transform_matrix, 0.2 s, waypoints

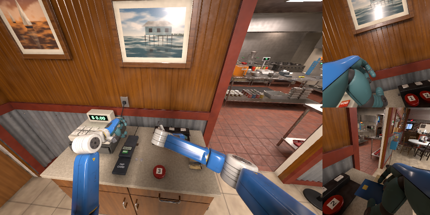R 631 -98 1131, 57 0 -82, 1 -100 0, 31, tips 16 16 108, 16 78 108, 7 45 62. L 597 193 1251, 46 -45 -77, -89 -19 -42, 18, tips 17 -24 106, 17 -70 107, 6 -44 74. Base. Head 0 31. Camera 144 1 1673, 85 0 -52, 0 -100 0
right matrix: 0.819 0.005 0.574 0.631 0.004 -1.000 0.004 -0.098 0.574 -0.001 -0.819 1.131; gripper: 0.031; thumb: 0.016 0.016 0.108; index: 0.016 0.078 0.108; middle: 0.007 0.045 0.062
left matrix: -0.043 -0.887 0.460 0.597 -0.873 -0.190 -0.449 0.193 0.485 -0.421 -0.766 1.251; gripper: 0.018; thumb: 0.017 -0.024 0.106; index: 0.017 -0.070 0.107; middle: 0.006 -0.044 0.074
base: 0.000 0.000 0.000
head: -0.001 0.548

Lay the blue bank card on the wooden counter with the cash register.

right matrix: 0.820 0.005 0.573 0.624 0.004 -1.000 0.003 -0.102 0.573 -0.001 -0.820 1.092; gripper: 0.015; thumb: 0.016 0.020 0.107; index: 0.016 0.074 0.108
left matrix: -0.043 -0.887 0.459 0.597 -0.873 -0.190 -0.449 0.193 0.486 -0.420 -0.766 1.251; thumb: 0.017 -0.023 0.106; middle: 0.006 -0.044 0.073
